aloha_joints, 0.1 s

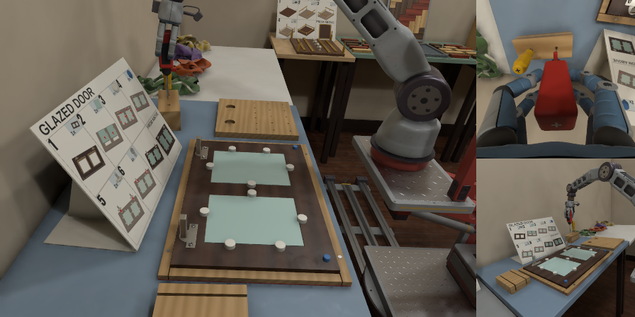R joints 17 41 59 4 69 -115, 1006 -196 1066, 20 1 -98, -13 99 -1, 35, tips 19 -25 146, 18 26 146, -18 25 146, -18 -23 145. Torso joints 367. Base. Camera 800 875 1356, -3 -85 -53, -100 0 5
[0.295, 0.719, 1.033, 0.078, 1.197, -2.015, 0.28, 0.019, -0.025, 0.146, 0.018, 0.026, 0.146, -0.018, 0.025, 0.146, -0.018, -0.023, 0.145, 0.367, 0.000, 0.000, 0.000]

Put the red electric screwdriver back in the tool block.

[0.295, 0.718, 1.033, 0.077, 1.196, -2.014, 0.16, 0.018, 0.004, 0.133, 0.017, -0.014, 0.126, -0.019, -0.013, 0.126, -0.019, 0.014, 0.126, 0.367, 0.000, 0.000, 0.000]
